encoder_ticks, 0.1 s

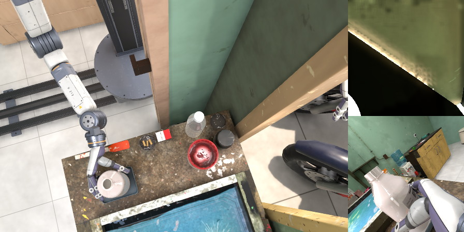R joints 8 10 -18 80 -59 -25 152, 656 -186 81, 83 48 -30, 50 -86 2, 96, tips 15 -13 123, 21 106 124, 4 107 126, -13 107 122, -28 104 102. L joints 56 39 -5 86 39 -103 1, 625 428 409, 0 0 -100, -100 0 0, 96, tips 15 12 123, 21 -106 124, 4 -106 125, -13 -107 122, -28 -104 102. Torso joints 722. Camera 716 -7 1092, -21 8 -97, 30 95 1
2134,2157,1840,2963,1379,1759,3781,96,15,-13,123,21,106,124,4,107,126,-13,107,122,-28,104,102,2683,2489,1995,3027,2494,878,2062,96,15,12,123,21,-106,124,4,-106,125,-13,-107,122,-28,-104,102,722

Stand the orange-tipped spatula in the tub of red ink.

2083,2190,1846,3037,1420,1750,3755,96,15,-14,123,21,106,124,4,108,125,-13,107,121,-28,105,102,2683,2489,1995,3028,2494,878,2062,96,15,12,123,21,-106,124,4,-106,125,-13,-107,122,-28,-104,102,722
